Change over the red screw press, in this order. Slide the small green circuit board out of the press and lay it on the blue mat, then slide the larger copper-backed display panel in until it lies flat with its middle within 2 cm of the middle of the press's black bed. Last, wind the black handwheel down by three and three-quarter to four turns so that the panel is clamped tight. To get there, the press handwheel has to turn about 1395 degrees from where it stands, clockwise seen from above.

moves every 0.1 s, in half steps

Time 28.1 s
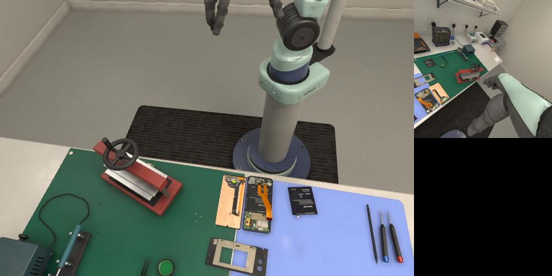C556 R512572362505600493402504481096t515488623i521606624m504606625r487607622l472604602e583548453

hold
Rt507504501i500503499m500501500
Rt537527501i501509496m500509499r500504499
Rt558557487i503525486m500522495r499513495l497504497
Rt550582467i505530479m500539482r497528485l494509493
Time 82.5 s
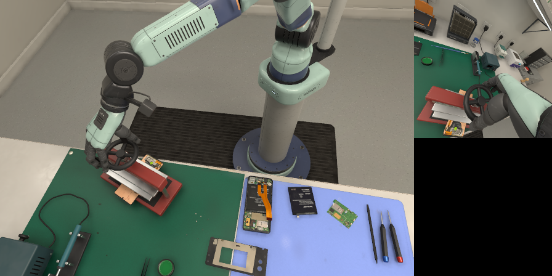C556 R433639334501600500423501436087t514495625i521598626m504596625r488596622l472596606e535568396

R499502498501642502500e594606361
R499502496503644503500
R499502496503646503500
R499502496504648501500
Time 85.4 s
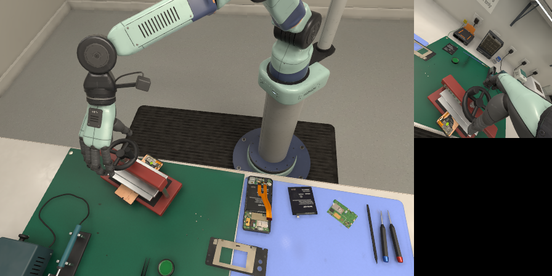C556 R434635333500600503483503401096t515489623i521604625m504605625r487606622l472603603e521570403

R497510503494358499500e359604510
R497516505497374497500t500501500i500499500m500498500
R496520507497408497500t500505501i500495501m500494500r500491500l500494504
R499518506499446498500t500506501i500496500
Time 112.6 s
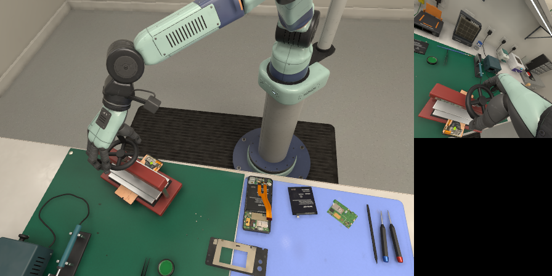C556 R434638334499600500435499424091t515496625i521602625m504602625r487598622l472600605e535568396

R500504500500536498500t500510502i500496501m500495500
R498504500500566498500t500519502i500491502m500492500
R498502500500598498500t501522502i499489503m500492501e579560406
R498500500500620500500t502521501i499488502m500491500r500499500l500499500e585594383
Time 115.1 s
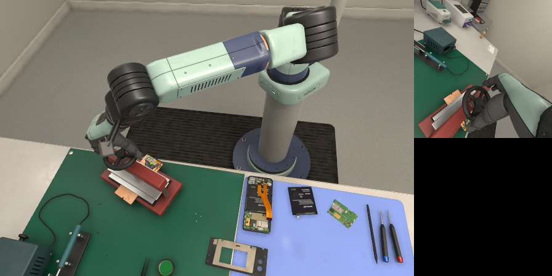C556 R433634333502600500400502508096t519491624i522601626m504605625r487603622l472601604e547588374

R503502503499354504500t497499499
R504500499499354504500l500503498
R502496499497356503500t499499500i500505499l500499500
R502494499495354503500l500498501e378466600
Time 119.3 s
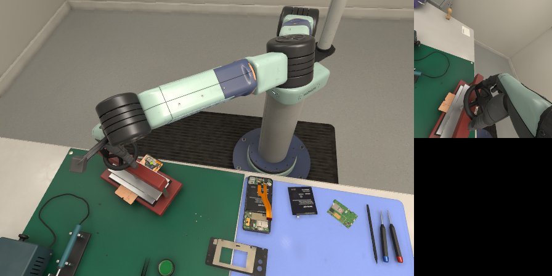C556 R433637333501600500421500562091t517494625i522601625m504601626r488595622l472596607e537603368

R500432500t499495499r500508500l500510494
R503422503499494504500i499502500r500507500l500507496
R512418511496488509500t499498499i499501500r500504500
R527418523492476515500t499499499m500501499r500503500e589444508
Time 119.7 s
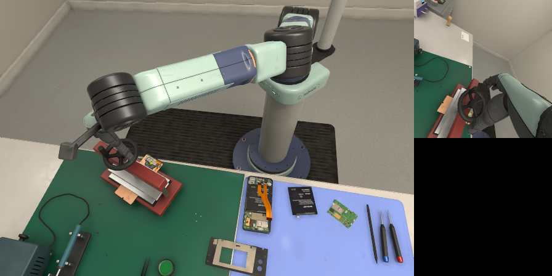C556 R434625334498600500420499559096t516490624i521605624m504605626r487605622l473602603e537598371

R544424538486464523500
R557428551482454531500t500498500i500501500m500501500r500501500
R567430562479446536500
R563440561481448536500
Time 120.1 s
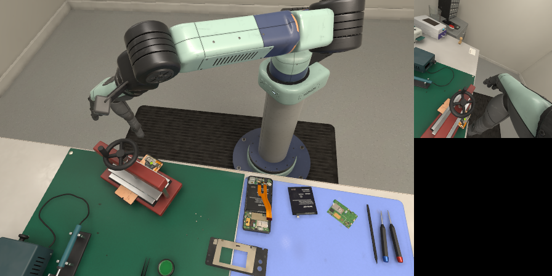C556 R441612340485598488409491540096t515488623i521605624m504606625r487607622l473602603e562584375

R544462546487464526500
hold
hold
hold
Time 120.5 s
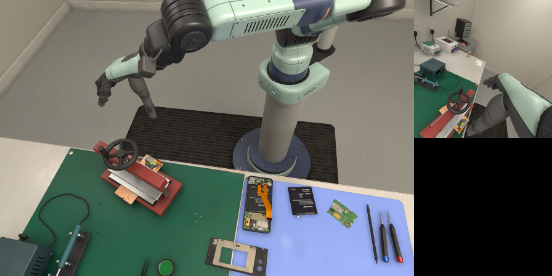C556 R446608345477595480405482526096t515488623i521605625m504606625r487607622l473602603e575575383

hold
R502500500
hold
hold
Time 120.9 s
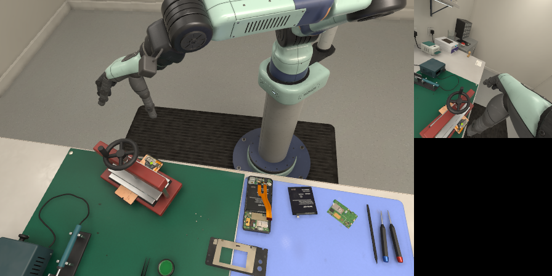C556 R447608346477595480405482526096t515488623i521605625m504606625r487607622l473602603e575575383

hold
hold
hold
hold
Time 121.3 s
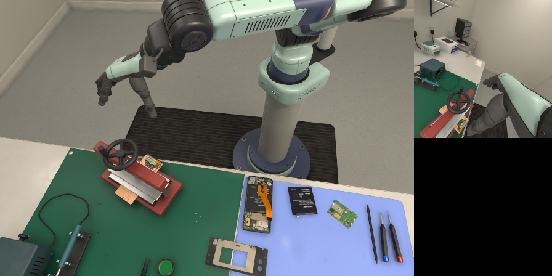C556 R447608346477595480405482526096t515488623i521605625m504606625r487607622l473602603e575575383

done
